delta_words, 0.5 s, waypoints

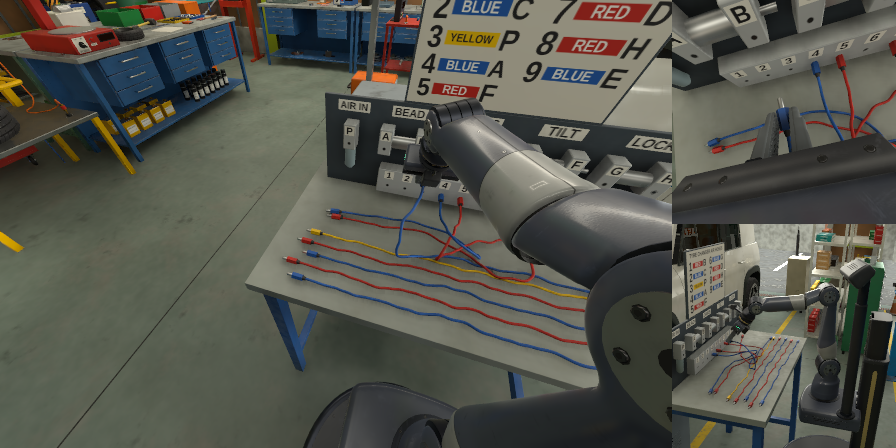R 208 354 482, 15 82 55, 97 0 -26, 16. Base. Camera 531, 0 73 69, 100 0 0

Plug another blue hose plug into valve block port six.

R right 169 down 70 away 1 cw 2 close 16 B500500500
